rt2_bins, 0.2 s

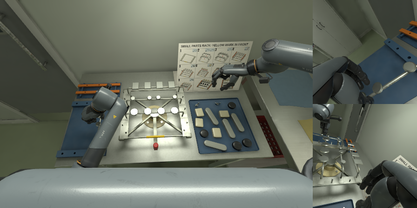R 520 -298 229, -14 22 -97, 58 81 10, 22, tips 17 27 124, 25 66 125, 6 66 124, -13 40 67. L 406 296 115, 1 -3 -100, 9 -100 3, 24, tips 17 -27 124, 25 -67 124, 6 -67 124, -13 -40 66. Base. Head 0 60. Camera 117 0 753, 50 0 -87, 0 -100 0

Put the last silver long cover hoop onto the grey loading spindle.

0 128 128 128 128 128 128 197 128 128 128 128 128 128 128 128 128 128 128 128 128 128 120 128 128 128 191 128 128 128 128 128 128 128 128 128 128 128 128 128 128 128 128 128
